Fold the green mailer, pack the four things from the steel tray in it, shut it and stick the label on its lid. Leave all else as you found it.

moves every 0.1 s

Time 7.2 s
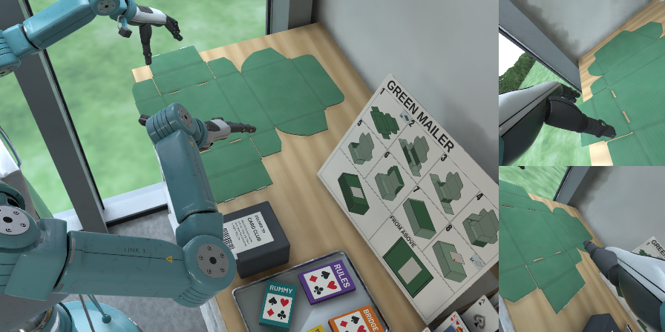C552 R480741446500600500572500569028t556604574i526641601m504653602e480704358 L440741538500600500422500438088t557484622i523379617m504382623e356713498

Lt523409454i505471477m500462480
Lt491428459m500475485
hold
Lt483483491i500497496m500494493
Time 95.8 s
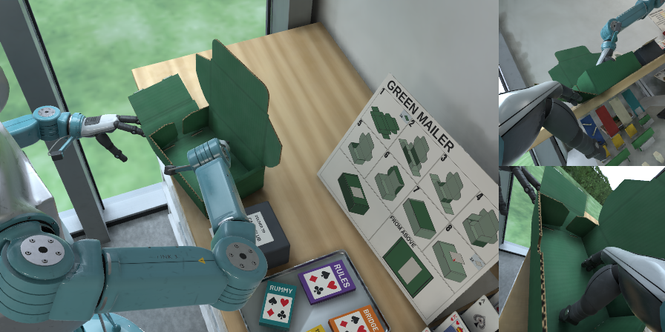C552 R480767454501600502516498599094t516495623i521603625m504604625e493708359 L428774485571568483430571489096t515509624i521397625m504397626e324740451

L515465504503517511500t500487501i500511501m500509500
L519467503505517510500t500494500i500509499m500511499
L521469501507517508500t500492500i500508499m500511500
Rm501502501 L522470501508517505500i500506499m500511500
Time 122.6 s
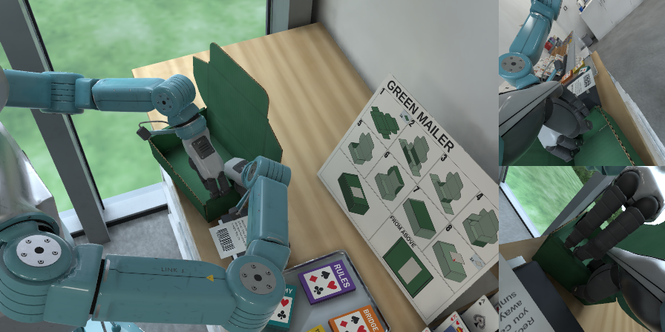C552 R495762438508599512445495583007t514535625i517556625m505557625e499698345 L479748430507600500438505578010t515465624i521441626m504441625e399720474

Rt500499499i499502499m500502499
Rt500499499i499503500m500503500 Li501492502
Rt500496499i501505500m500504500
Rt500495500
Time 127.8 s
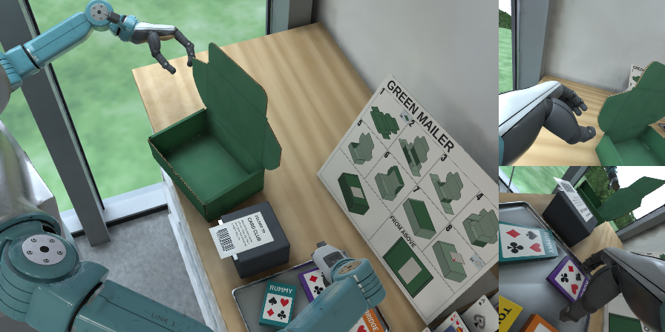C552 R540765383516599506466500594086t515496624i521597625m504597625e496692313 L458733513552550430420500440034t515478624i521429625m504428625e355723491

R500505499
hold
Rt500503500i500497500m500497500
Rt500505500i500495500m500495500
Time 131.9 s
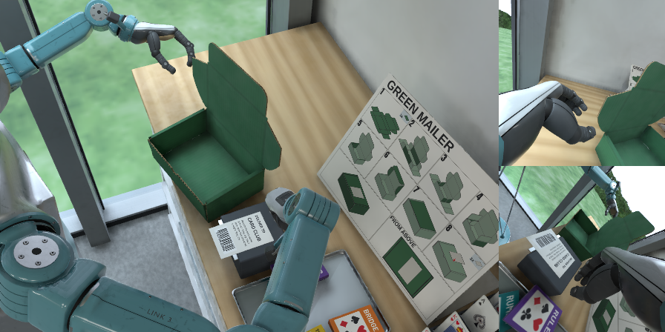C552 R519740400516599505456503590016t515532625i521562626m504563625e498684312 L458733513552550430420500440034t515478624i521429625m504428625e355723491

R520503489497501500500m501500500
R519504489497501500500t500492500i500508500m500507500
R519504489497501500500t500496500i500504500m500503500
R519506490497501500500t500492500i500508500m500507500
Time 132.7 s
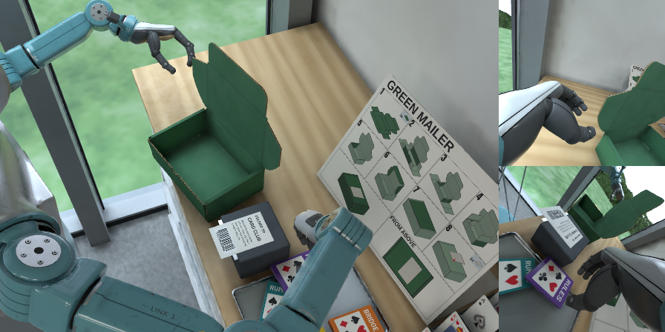C552 R531751393515599499458508591052t515513625i521580625m504581625e498688315 L458733513552550430420500440034t515478624i521429625m504428625e355723491

R499534499t500482500i500518500m500517500e499510505
R500529500m500512500
R500520500
R500510500
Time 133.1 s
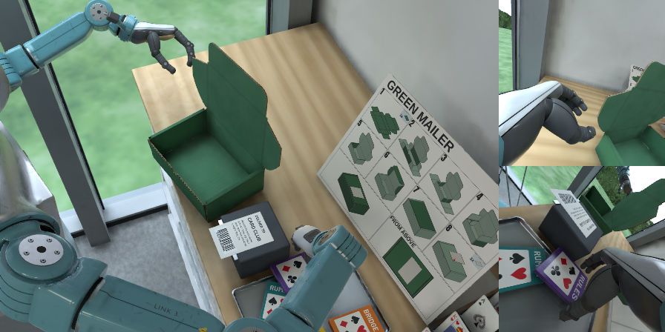C552 R531763393515599498458508591087t515496625i521598626m504598625e498692318 L458733513552550430420500440034t515478624i521429625m504428625e355723491

R500502500
hold
R500500500t500504500i500495500m500495500
hold
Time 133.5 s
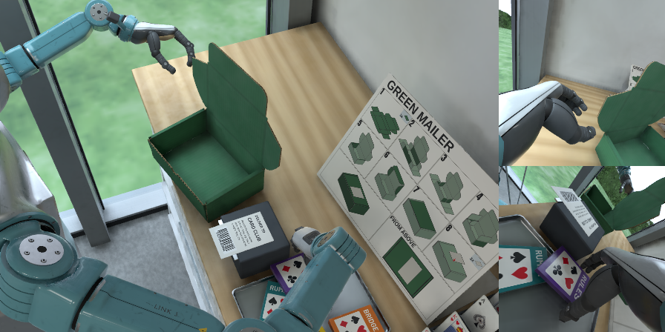C552 R531764393516599499458508591087t515496625i521597626m504598625e498692318 L458733513552550430420500440034t515478624i521429625m504428625e355723491

hold
Rt500503500i500496500m500495500
Rt500503500i500496500m500495500
Rt500503500i500496500m500495500
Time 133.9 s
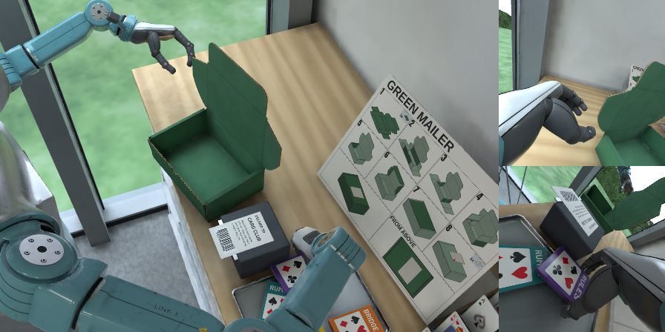C552 R531764393516599499458508591077t515500625i521592626m504592625e498692318 L458733513552550430420500440034t515478624i521429625m504428625e355723491

Rt500503500i500496500m500495500
Rt500503500i500496500m500495500
Ri500496500m500495500
Rt500503500i500496500m500495500
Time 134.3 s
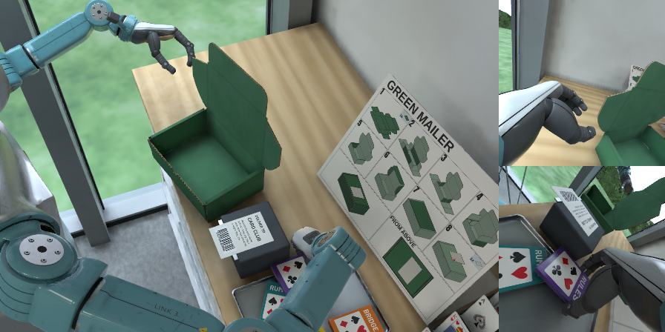C552 R531764393516599499458508591068t515503625i521586625m504586626e498692318 L458733513552550430420500440034t515478624i521429625m504428625e355723491

Rt500502500i500498500m500499500
Rt500516500i500490500m500495499
Rt501530497i500482498m500491498
Rt502536496i500479498m500489498
Ri499479497m500489498
R501495498t502536494i499477496m500486497
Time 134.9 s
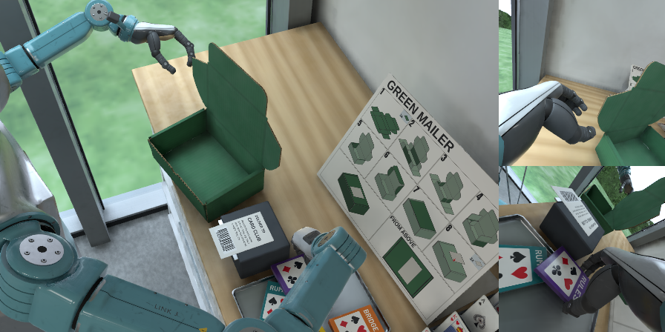C552 R531764393516599499458508591064t515506625i521585626m504585625e498692318 L458733513552550430420500440034t515478624i521429625m504428625e355723491

R502484495
R503472494i500477497
R502462495
R499457498
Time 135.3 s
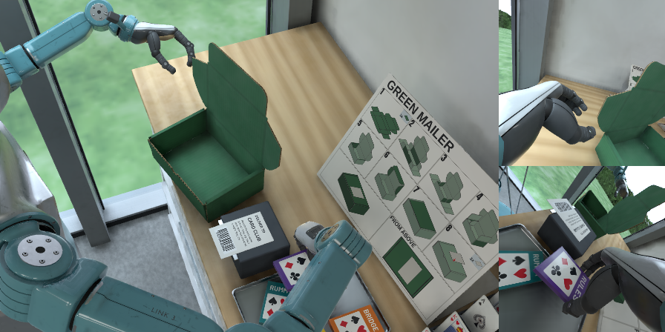C552 R532756391516599499459508591064t515505625i521584625m504584625e498688314 L458733513552550430420500440034t515478624i521429625m504428625e355723491

R495456504501498500500
R488462512501497500500e503486500
R479472524502496501500e505491508
R471484533502495501500e505497513
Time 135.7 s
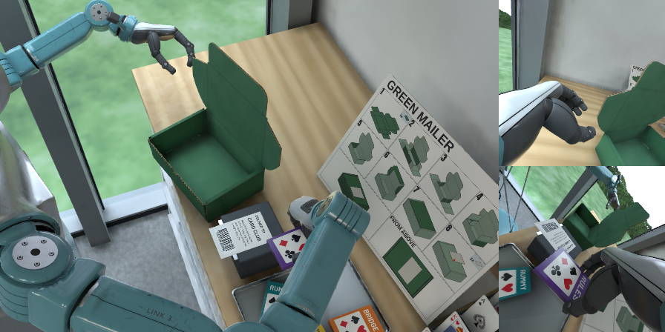C552 R527737396516599501455506589064t515506625i521584625m504584625e499683314 L458733513552550430420500440034t515478624i521429625m504428625e355723491

R466493538502494501500e506501518
R464498539502495500500
R464500540502495500500
R465501541502495501500
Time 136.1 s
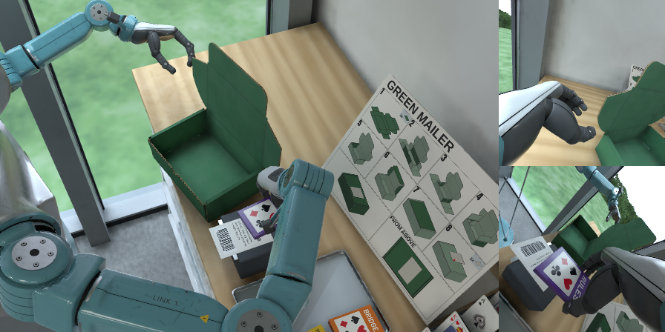C552 R512736412516599505448504586064t515506625i521584625m504584625e501684323 L458733513552550430420500440034t515478624i521429625m504428625e355723491

R466502542502495501500
R468502544502496500500e504504536
R470503545502496500500e502502539
R472503546502496500500
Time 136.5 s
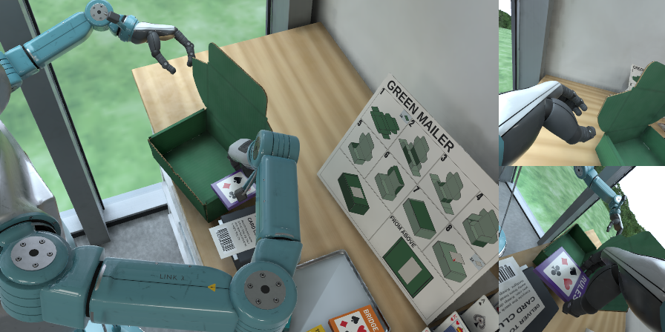C552 R499737431515599508443502582064t515506625i521584625m504584625e503686338 L458733513552550430420500440034t515478624i521429625m504428625e355723491

R473504546502497501500
R475507545
R477511543501499500500
R480519537
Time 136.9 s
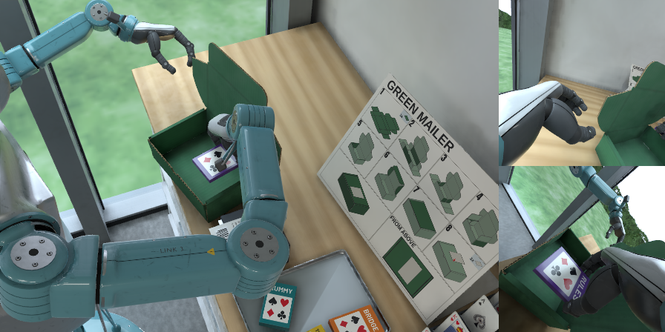C552 R488740451513599510440500580064t515506625i521584625m504584625e500689357 L458733513552550430420500440034t515478624i521429625m504428625e355723491

R486531526e489513526
R491542515e490518517
R495548508e489523511
R497545504e489523507
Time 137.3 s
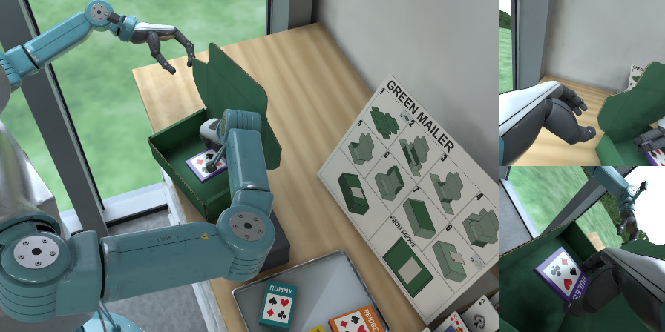C552 R483756459513599510440500580064t515506625i521584625m504584625e495696366 L458733513552550430420500440034t515478624i521429625m504428625e355723491

R498534502
R499522500t501520499i499487499m501493499
R500509500t500502500i500499500m500499500
Rt500499500i500501500m500501500
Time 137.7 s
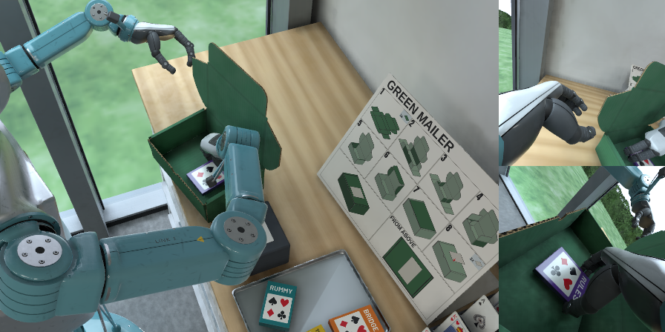C552 R483766459514599510440500580065t515504625i521584625m504584625e493702368 L458733513552550430420500440034t515478624i521429625m504428625e355723491

Rt500499500i500502500m500502500
Rt500499500i500502500m500502500
R500500500t500498500i500503500m500503500
Rt500493500i500509500m500509500
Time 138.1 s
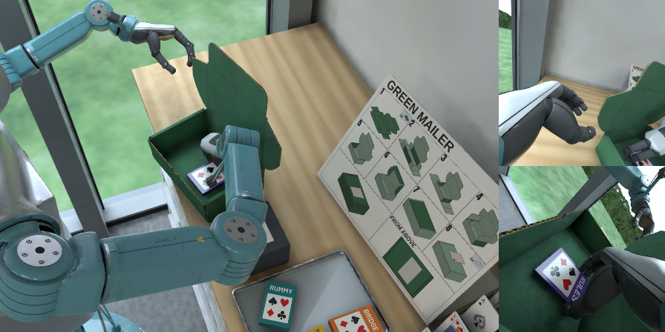C552 R483766459514599510440500580070t515502624i521587625m504587625e493702367 L458733513552550430420500440034t515478624i521429625m504428625e355723491

Rt500489499i500514500m500514500
Rt500492499i500509500
Rt500496500i500506500m500507500
hold
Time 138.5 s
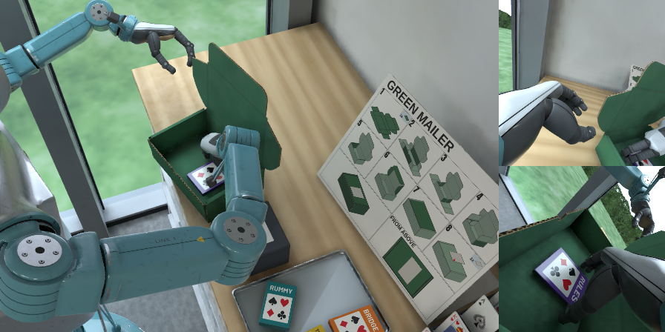C552 R483766459514599510440500580093t515492624i521599626m504600625e493702367 L458733513552550430420500440034t515478624i521429625m504428625e355723491

hold
hold
hold
R500477500
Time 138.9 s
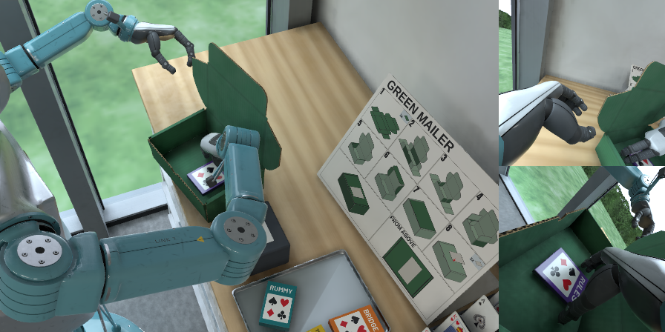C552 R483766459514599510440500580094t515492624i521601626m504601625e493702367 L458733513552550430420500440034t515478624i521429625m504428625e355723491

R500454500
R501446496
R502452490t500502500i500498500m500498500e513473488
R505461477t500504501
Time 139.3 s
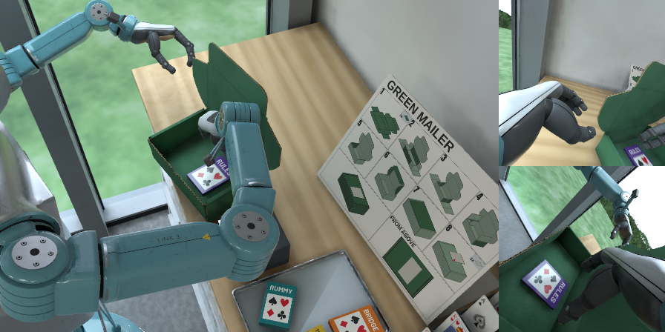C552 R483744456514598511440500580092t515494625i521600626m504600625e498692364 L458733513552550430420500440034t515478624i521429625m504428625e355723491

R507472463t500501500i500499500m500498500
R510481453t500503500i500499500
R513486449t500511501i500493501m500496500
R515491448499495500500t500501500i500499500m500499500
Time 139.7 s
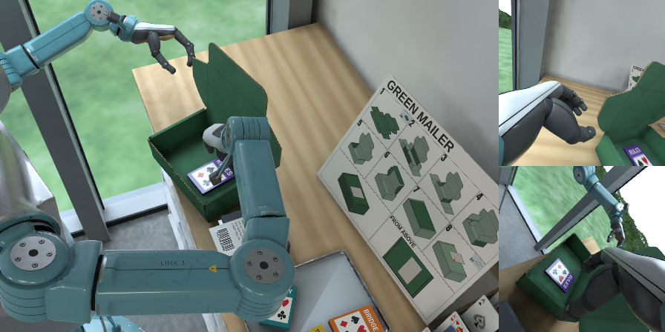C552 R488736437514598511440500580081t515500625i521596626m504597625e503687345 L458733513552550430420500440034t515478624i521429625m504428625e355723491

R517496447499490500500t500506501i500496501m500496500
R520499448500487501500t500495499i500502499m500501500e498494456
R521501448500486501500i500501499e495495459
R522501448499486500500
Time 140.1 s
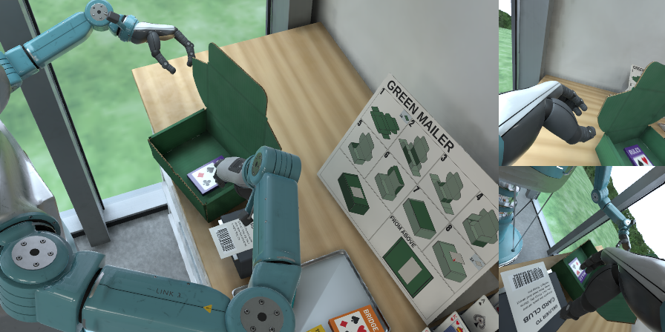C552 R496735415512598514426500567084t515497625i521596626m504597625e502685326 L458733513552550430420500440034t515478624i521429625m504428625e355723491

R522502447499486500500
R523503448499486501500
R523503448499486501500
R523503449500486500500
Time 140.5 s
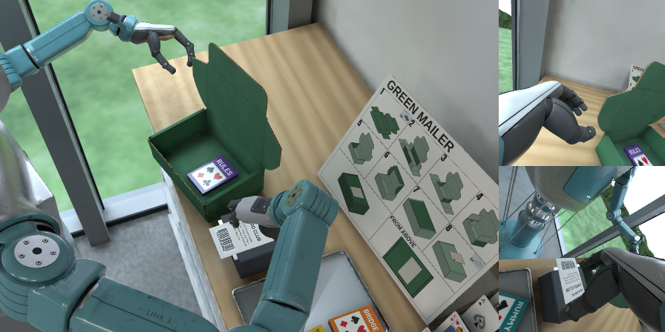C552 R505736393509598515414500551086t515496625i521597625m504598625e498684312 L458733513552550430420500440034t515478624i521429625m504428625e355723491

R522505450500485500500
R520513455499485500500
R517522463499485500500e497500494
R512536474499486500500
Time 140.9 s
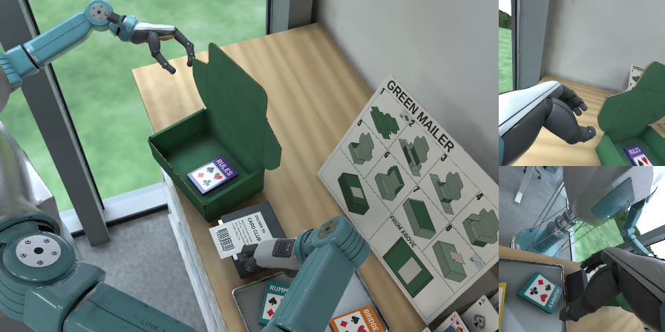C552 R513742375506598517405500531086t515496625i521597625m504598625e495683306 L458733513552550430420500440034t515478624i521429625m504428625e355723491

R508543483499487500500
R503531491500491500500
R501512497
R500501500
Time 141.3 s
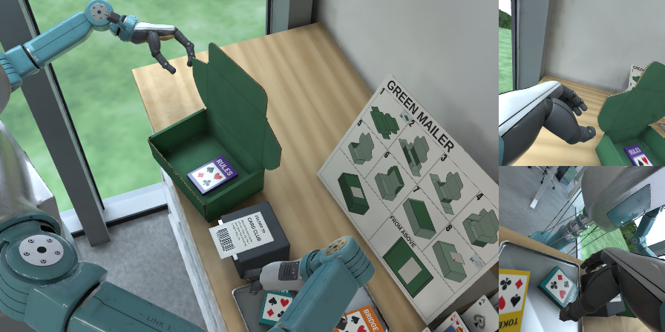C552 R514753372504598518402500521086t515496625i521597625m504598625e496687309 L458733513552550430420500440034t515478624i521429625m504428625e355723491

R500500500
R500502500
R501515500
R500528500499499500500
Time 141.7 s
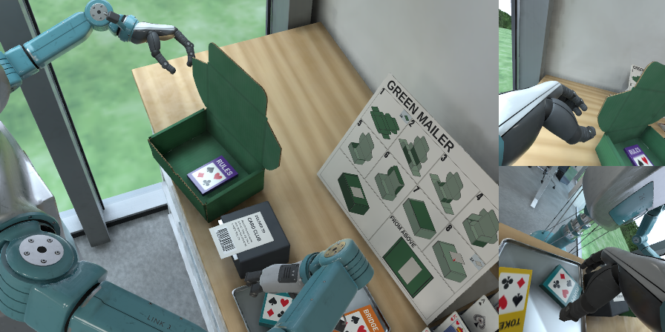C552 R514757372503598517402500521086t515496625i521597625m504598625e496688310 L458733513552550430420500440034t515478624i521429625m504428625e355723491

R500530500
R500524500500499500500
R500513500
hold
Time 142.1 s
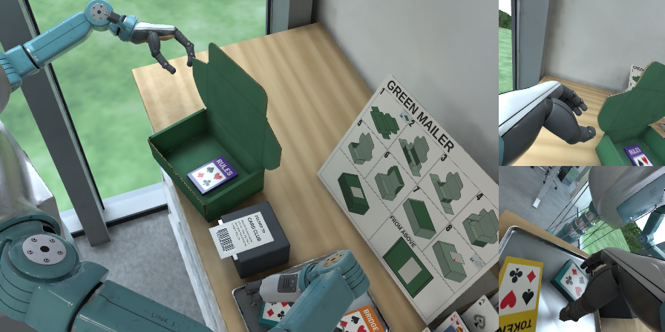C552 R514765372503599517402500520086t515496625i521597625m504598625e496693313 L458733513552550430420500440034t515478624i521429625m504428625e355723491

hold
Rt500502500i500497500m500497500
Rt500504500i500494500m500495500
Rt500504500m500495500
Rt500504500i500495500m500495500
Rt500504500i500494500m500495500
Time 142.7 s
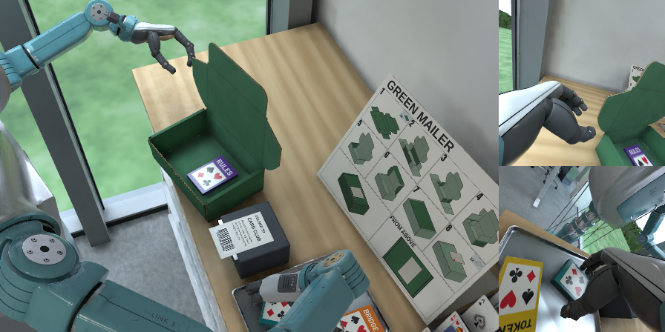C552 R514765372503599517402500520077t515500625i521592625m504593625e496692313 L458733513552550430420500440034t515478624i521429625m504428625e355723491

Rt500504500i500494500m500495500
Rt500504500i500494500m500495500
Rt500504500i500495500m500495500
Rt500504500i500495500m500495500
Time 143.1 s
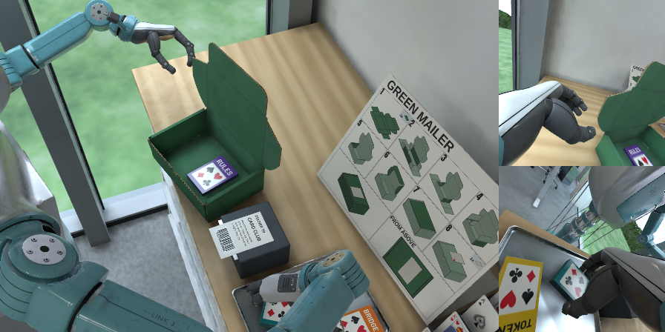C552 R514765372503599517402500520066t515505625i521584625m504586625e496692313 L458733513552550430420500440034t515478624i521429625m504428625e355723491

Rt500504500i500495500m500495500
Rt500504500i500495500m500495500
Rt500504500i500495500m500495500
Rt500499500i500501500m500495500
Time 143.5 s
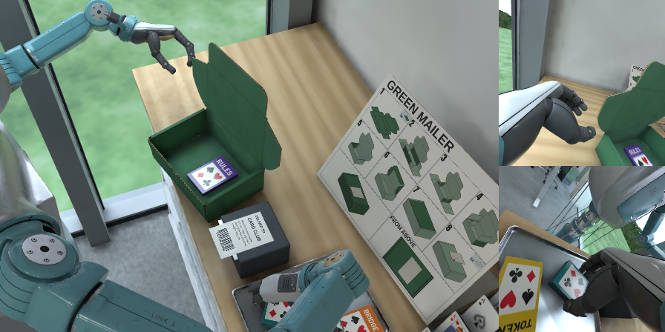C552 R514765372503599517402500520057t515508625i521580625m504580625e496692313 L458733513552550430420500440034t515478624i521429625m504428625e355723491

Ri500499500m500499500
Rt500513499i500492499m500497499
Rt501528496i499483497m500493498
Rt502537493i499478496m500489498
R500496500
R500477501t503536492i500476495m500487497
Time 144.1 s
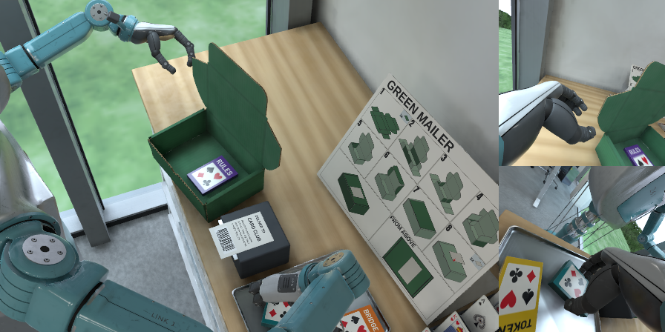C552 R514765372503599517402500520054t515510624i521579625m504579625e496692312 L458733513552550430420500440034t515478624i521429625m504428625e355723491

R499456502500502500500e500480489
R497446506500507500500
R495448511500512500500
R491459520500515500500
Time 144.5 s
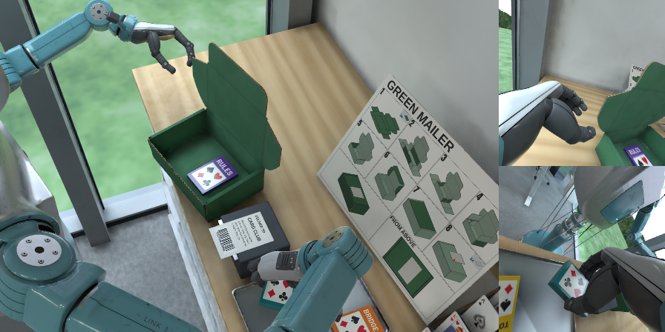C552 R513744375505598516404500529054t515510624i521579625m504579625e495684307 L458733513552550430420500440034t515478624i521429625m504428625e355723491

R487471530500515500500
R482483541500515501500
R480492548500515501500
R478497550501515500500e509502521
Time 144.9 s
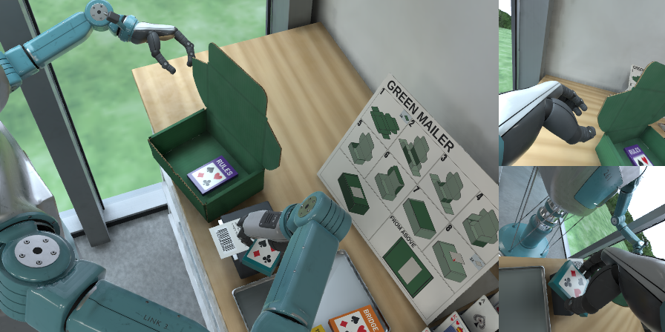C552 R506736391509599514413500550054t515511624i522579625m504579625e497684311 L458733513552550430420500440034t515478624i521429625m504428625e355723491

R477498551501515500500e509501524
R477498552501515500500e509503529
R477499553501514500500e509504534
R478499552500513500500e508503538
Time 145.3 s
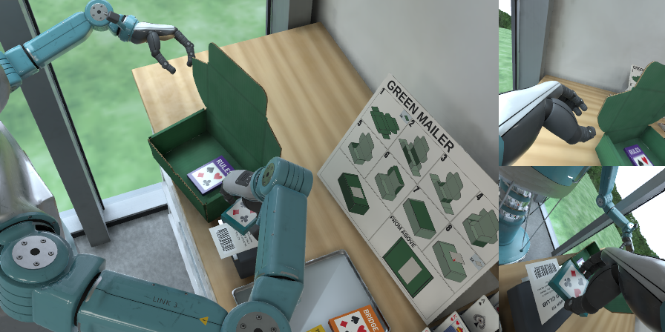C552 R498735410512599513424500566054t515511624i522579625m504579625e501685323 L458733513552550430420500440034t515478624i521429625m504428625e355723491

R479499552500512500500e506503541
R479501552501512500500e504502543
R478504552501511500500e502502545
R479509551
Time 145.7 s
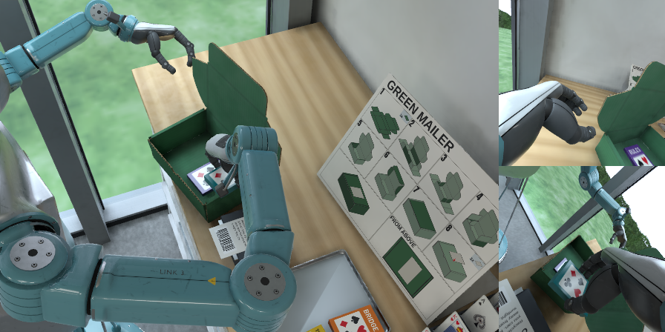C552 R489736432513599510437500578054t515510624i522579625m504579625e503685341 L458733513552550430420500440034t515478624i521429625m504428625e355723491

R480515549
R483524542
R486533534
R490543522500501499500
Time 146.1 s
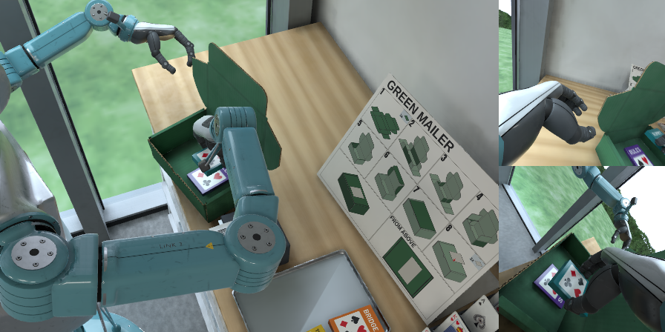C552 R480745453513599510440500580054t515510624i522579625m504579625e499691360 L458733513552550430420500440034t515478624i521429625m504428625e355723491

R493548512
R497541505e491518507
R499530501t502527496i499481497m501490498e494512503
R500515500t500509499i500494499m500496499e497506501
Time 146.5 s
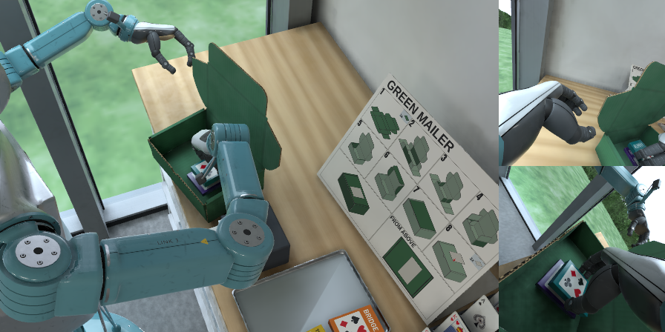C552 R478760456514599510441500580054t515510624i522579625m504579625e495699364 L458733513552550430420500440034t515478624i521429625m504428625e355723491

Rt500499500i500501500m500501500
Rt500499500
Rt500499500i500502500m500502500
Rt500499500i500502500m500503500
Rt500496500i500506500m500506500
